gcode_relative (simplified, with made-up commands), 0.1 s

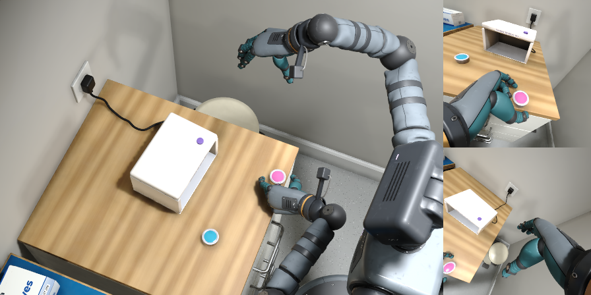R 445 -296 1127, 0 0 -100, 100 0 0, 96, tips 15 -12 123, 21 106 124, 4 106 125, -13 107 122, -28 104 102. L 348 -180 836, 32 -67 -67, -90 -43 0, 43, tips 15 -7 124, 15 -86 125, 6 -44 74, -10 -41 66, -22 -39 60. Camera 228 535 2461, 16 -41 -90, -93 -38 1

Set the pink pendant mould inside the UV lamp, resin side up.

T2 G91 G1 X0.0 Y0.0 Z0.0 A0.0 B0.0 C0.0 S37.3
T2 M100 (thumb) 0.0 -4.6 0.0
T2 M100 (index) 0.0 6.2 0.0
